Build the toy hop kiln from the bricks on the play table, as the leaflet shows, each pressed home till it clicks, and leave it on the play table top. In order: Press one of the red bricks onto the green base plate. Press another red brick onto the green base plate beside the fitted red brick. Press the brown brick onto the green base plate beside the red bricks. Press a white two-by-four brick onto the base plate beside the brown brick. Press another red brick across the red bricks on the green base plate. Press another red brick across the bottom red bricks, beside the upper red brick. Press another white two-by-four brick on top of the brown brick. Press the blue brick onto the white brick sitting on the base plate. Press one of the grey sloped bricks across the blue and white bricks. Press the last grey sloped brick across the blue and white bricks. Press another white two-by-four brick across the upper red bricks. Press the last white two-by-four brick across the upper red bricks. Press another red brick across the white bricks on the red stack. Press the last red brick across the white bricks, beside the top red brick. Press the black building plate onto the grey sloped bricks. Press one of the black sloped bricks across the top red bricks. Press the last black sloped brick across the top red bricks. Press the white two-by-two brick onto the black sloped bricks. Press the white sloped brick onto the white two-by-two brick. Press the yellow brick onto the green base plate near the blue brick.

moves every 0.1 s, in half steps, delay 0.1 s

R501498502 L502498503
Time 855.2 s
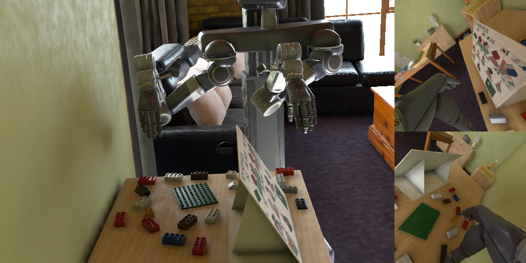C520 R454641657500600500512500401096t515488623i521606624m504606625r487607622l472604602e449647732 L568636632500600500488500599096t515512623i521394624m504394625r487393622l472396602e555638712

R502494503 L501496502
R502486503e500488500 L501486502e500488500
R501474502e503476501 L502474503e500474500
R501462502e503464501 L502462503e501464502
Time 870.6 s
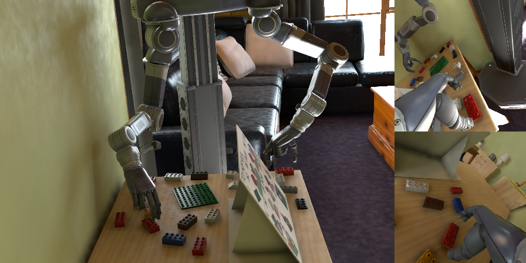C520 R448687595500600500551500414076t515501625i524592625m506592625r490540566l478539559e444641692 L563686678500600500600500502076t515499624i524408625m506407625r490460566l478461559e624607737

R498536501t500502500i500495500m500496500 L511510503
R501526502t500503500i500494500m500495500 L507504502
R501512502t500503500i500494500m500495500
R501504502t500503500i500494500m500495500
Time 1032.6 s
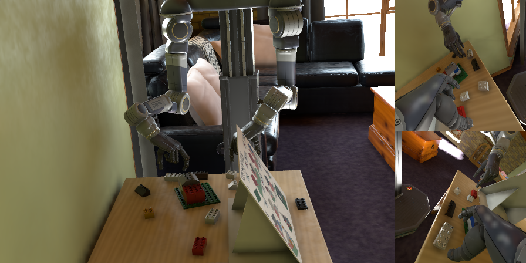C520 R462686680501600499597499476076t515501624i523592625m506592625r490540566l479539560e469643749 L531676665499600500600501508052t515499624i515408625m506457574r490460566l479461560e578643735

R499510512 L590500489501510498500
R499504504 L589500483
L590502479
L591502474
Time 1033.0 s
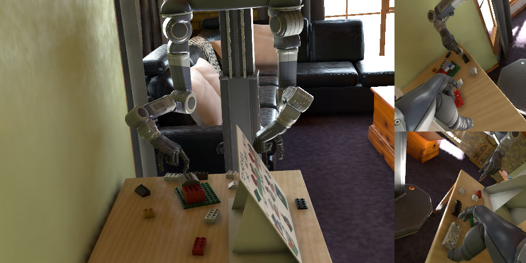C520 R462689683500600500597500476076t515501624i523592625m506592625r490540566l479539560e473644750 L550675662499600500600501496052t515499624i515408625m506457574r490460566l479461560e579644731

L588502472
L587508469e538496461
L586516468e542494462
L575528472e536492467
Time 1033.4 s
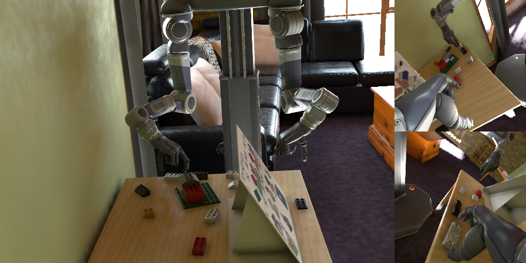C520 R462689683500600500597500476076t515501624i523592625m506592625r490540566l479539560e473644750 L570677656499600500600501496052t515499624i515408625m506457574r490460566l479461560e585643723

L558536477
L537530485
L515518494
L504506498
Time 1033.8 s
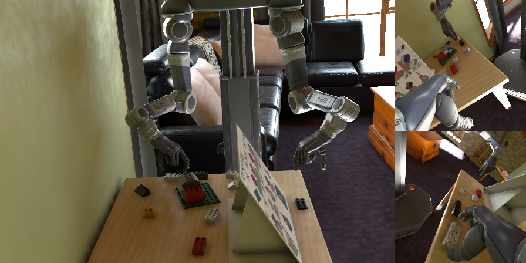C520 R462689683500600500597500476076t515501624i523592625m506592625r490540566l479539560e473644750 L583683650500600500600501496052t515499624i515408625m506457574r490460566l479461560e591642717

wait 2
L500500503
hold
R499500502
R497500500
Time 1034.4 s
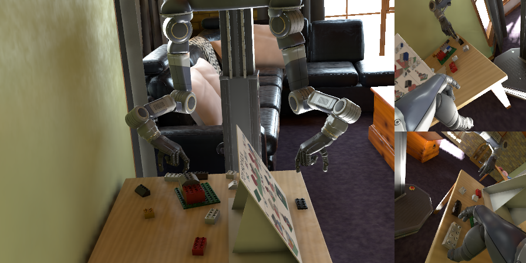C520 R462689683500600500597500476076t515501624i523592625m506592625r490540566l479539560e473644750 L584684650500600500600500496052t515499624i515408625m506457574r490460566l479461560e591642717

hold
R499500502
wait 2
Li500499500
Lt500503501i500496501
Lt500508500i500491500
Lt500511499i500490499
